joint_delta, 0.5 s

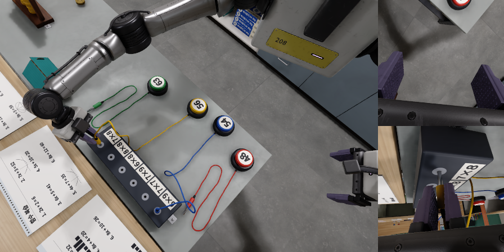R joints 57 50 -46 48 95 -96 -101, 582 -488 101, -3 55 -84, -100 -5 0, 13. L joints 72 45 -54 116 -83 100 -14, 454 170 291, -5 -31 -95, -99 -11 8, 94. Torso joints 491. Base. Camera 728 -180 775, -43 -6 -90, -40 91 13

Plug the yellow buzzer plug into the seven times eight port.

R476492499493491523486487 L499502500502501500501500
